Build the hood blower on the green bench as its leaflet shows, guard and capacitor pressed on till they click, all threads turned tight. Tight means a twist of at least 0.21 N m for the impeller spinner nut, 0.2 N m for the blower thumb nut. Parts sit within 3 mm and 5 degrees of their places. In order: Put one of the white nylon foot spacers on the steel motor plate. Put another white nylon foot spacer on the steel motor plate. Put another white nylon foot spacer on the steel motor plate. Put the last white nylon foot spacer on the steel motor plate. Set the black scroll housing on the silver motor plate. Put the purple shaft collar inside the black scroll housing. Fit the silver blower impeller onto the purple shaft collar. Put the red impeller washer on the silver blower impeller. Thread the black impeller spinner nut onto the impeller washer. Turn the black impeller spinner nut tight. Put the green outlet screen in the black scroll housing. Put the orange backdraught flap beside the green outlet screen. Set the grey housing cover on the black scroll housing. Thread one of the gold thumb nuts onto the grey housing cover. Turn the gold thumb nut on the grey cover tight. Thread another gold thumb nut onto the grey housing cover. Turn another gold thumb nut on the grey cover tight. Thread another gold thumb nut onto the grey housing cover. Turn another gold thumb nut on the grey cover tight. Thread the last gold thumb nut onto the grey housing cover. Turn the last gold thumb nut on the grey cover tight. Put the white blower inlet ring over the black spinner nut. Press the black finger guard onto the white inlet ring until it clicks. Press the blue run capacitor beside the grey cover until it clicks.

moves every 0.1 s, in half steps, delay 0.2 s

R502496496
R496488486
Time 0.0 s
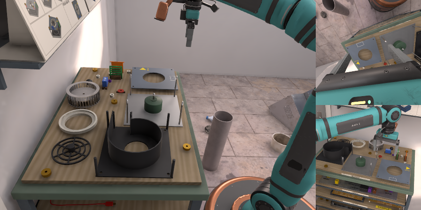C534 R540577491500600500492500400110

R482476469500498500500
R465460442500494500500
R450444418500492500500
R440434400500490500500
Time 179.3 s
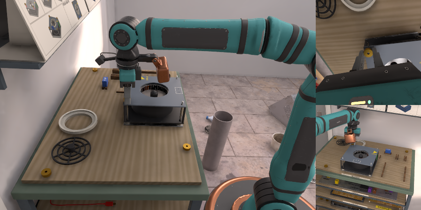C534 R484609420500600500488500599033

hold
hold
R502496499500454500500
R502498499500410500500
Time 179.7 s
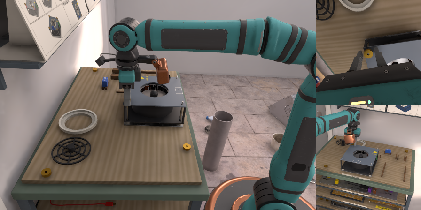C534 R484610420501600499489501599035

R502498499498376501500
R502498499498370501500
R502496499498368501500
R502498499501368502500
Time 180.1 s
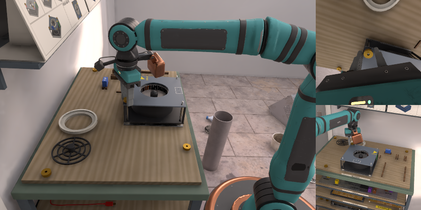C534 R484610419501600499441501581035

R502498499501368502500
R503498501499370503500
R503496501498370501500
R503498501498370501500
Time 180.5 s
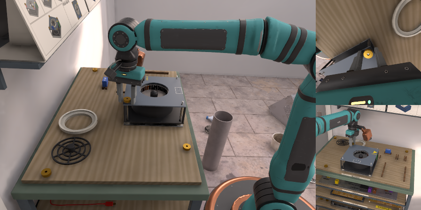C534 R484610419501600500401501513035

R502498499499368503500
R502498499499368503500
R503496498499368503500
R502498499498370501500
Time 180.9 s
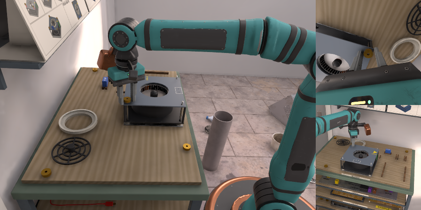C534 R484610420501600499422500437035

R502498499498370501500
R502498499498368501500
R502498499499368503500
R503498501498368501500
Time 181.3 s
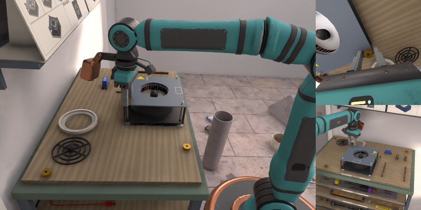C534 R484610419501600499491499400035

R503498501498370501500
R502498499498370501500
R502498499498368501500
R502496499500368500500
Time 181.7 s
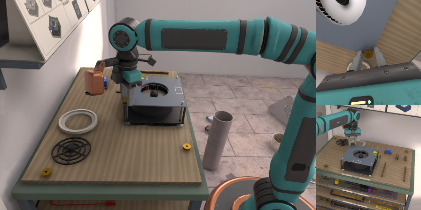C534 R484610420501600499566499425035

R502498499500368500500
R502498499500370500500
R502498499498370501500
R503496501498370501500
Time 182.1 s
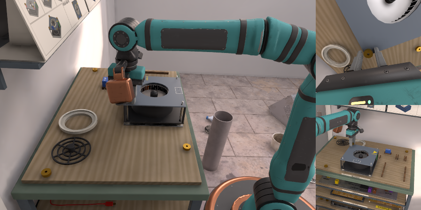C534 R484610419501600500600499496035

R503498501498368501500
R502498499500376500500
R502498499500412500500
hold
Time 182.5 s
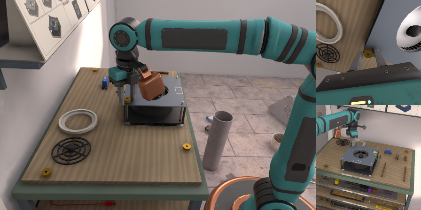C534 R484610420500600499572501569035

hold
R502498499500500500485
hold
hold
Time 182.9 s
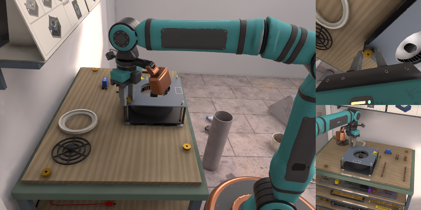C534 R484610419501600499549501587031

hold
R502498499500500500493
R502498499501500502504
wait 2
R502498499500500500500
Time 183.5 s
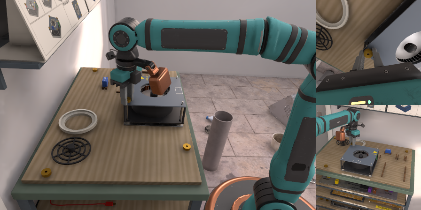C534 R484610419500600499550500587024

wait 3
R502498499500544500500
R502498499500590500500
R502498499500624500500
R502498499500630500500
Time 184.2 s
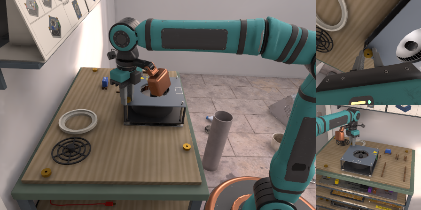C534 R484610419500600499561500579024

R502498499499630498500
R502498499499630498500
R503498501501632497500
R503498501502632499500
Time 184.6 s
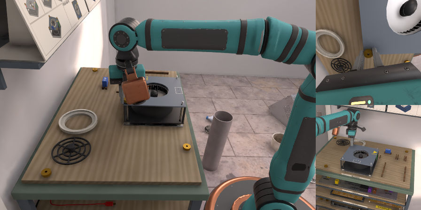C534 R484610419500600499599500512024

R503498501502632499500
R502498499500630500500
R502498499500632500500
R502498499502632499500
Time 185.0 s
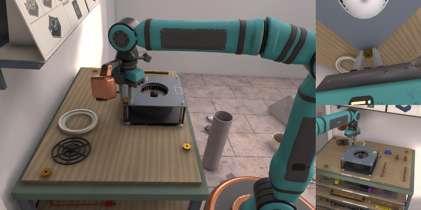C534 R484610419501600499577499437023

R502498499502632499500
R502498499502630499500
R502498499502630499500
R502498499502632499500
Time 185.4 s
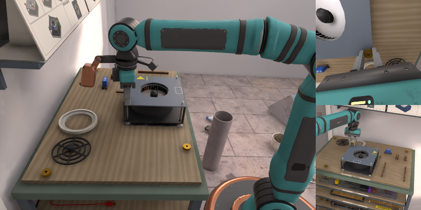C534 R484610419501600499508499400023

R502498499502632499500
R502498499502632499500
R502498499503630498500
R502498499502630496500
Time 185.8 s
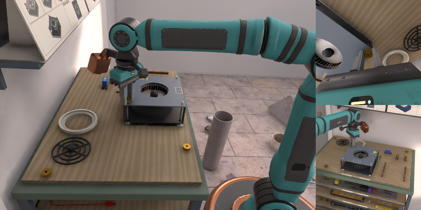C534 R484610419500600498433499426023

R502498499501632497500
R502498499501632497500
R502498499501632497500
R502498499501630497500
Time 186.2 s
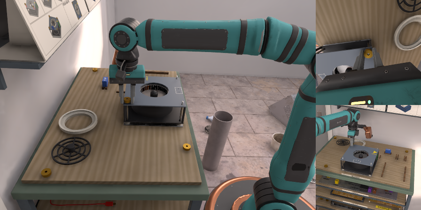C534 R484610419500600499400500497023

R502498499501632497500
R502498499499632498500
R502498499499632498500
R502498499499624498500
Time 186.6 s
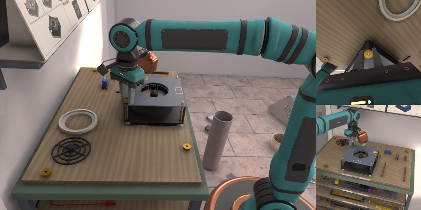C534 R484610419500600500429500570023

R502498499499586498500
R502498499499544498511
hold
hold
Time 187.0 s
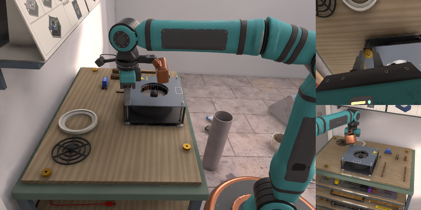C534 R484610419500600500487500599023

hold
hold
hold
hold
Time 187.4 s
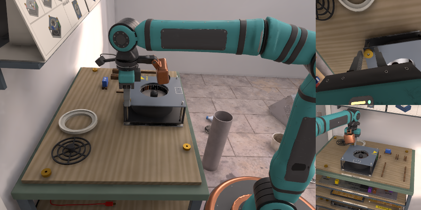C534 R484610419501600499490501599034

hold
R503498501500454500500
R502498499500410500500
R502498499499376503500
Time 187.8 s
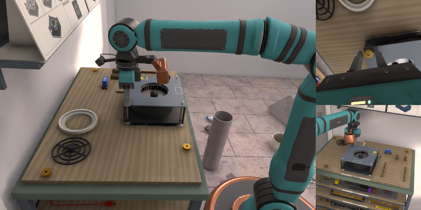C534 R484610419501600499489501599034

R502498499499370503500
R504498500499368503500
R503498501500368500500
R502498499500368500500
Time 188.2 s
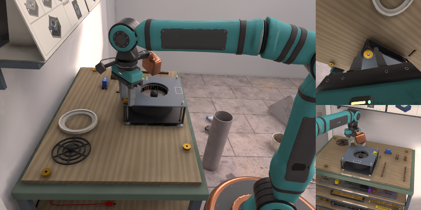C534 R484610419500600499426501567034

R502498499501370502500
R502498499499370503500
R503496498499370503500
R502498499498368501500
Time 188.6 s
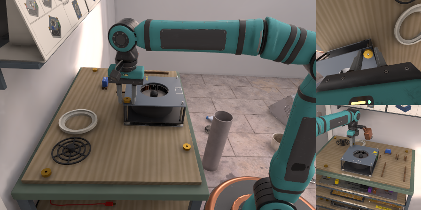C534 R484610420501600500400501493034

R502498499498368501500
R503498501498368501500
R503498501499370503500
R502496499499370503500
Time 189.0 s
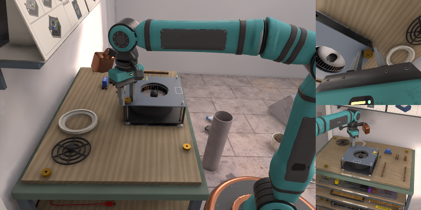C534 R484610419501600499436500423034

R502498499498368501500
R502498499498368501500
R502498499498368501500
R502496499498370501500
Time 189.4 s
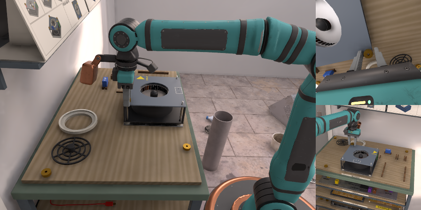C534 R484610419501600499512499401034

R502498499498370501500
R503498501500368500500
R503498501500368500500
R502498499498368501500
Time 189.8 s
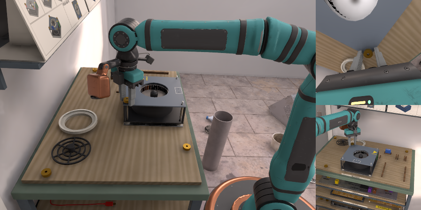C534 R484610419501600499580499440034

R502498499498370501500
R502498499498370501500
R502498499500368500500
R502498499500368500500
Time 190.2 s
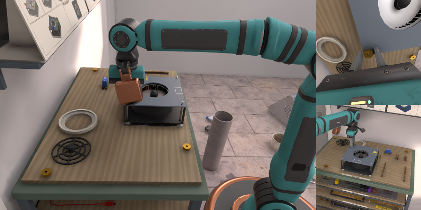C534 R484610419500600499599500516034

R500498500500376500500
R503496501500414500500
R503498501500456500500
R502498499
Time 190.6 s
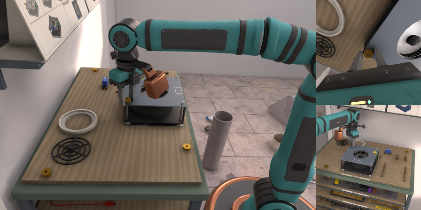C534 R484610419501600499559500581034

R502498499500500500485
hold
hold
hold
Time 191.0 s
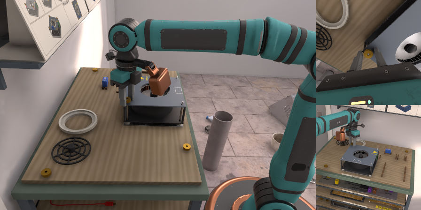C534 R484610419501600499550500587034

hold
hold
R502498499500500500493
R502498499500500500504
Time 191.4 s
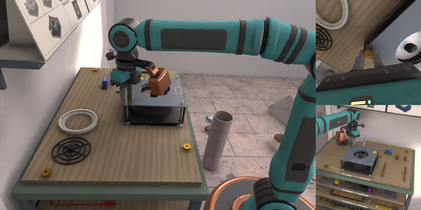C534 R484610419501600499550500587024

hold
hold
hold
hold
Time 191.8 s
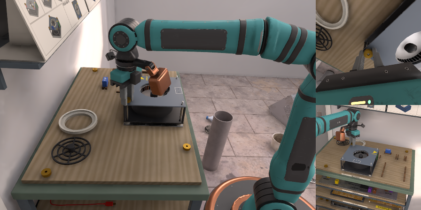C534 R484610419501600499550500587024

R502498499500544500500
R502498499500588500500
R502498499502622499500
R502498499502630499500
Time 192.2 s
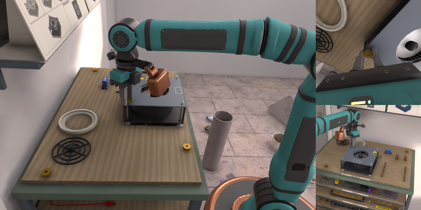C534 R484610419501600499561500579024

R502498499502632499500
R502498499502632499500
R502498499502630499500
R502498499502630499500
